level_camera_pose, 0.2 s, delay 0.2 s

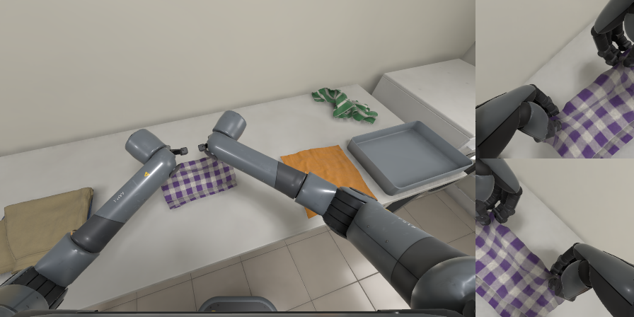R -68 594 477, 6 99 -13, -43 14 89, 0, tips 17 43 121, 25 58 125, 6 60 124, -13 54 121. L -238 594 418, 2 99 -15, 27 -15 -95, 0, tips 17 -42 122, 24 -58 124, 6 -57 124, -13 -52 121. Base. Head 0 52. Camera 1504, 0 78 62, 100 0 0
R483649369506599487457514589000t500500500i500500500m500500500r500500500 L441648355502599485527485405000t500500500i500500500m500500500r500500500 B500500500 E500500

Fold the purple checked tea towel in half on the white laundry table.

R481654376506599486457515589000t503521490i499483493m500494497r500501500 L438654361503599483527483405000t503477489i499515494m500508496 E499500
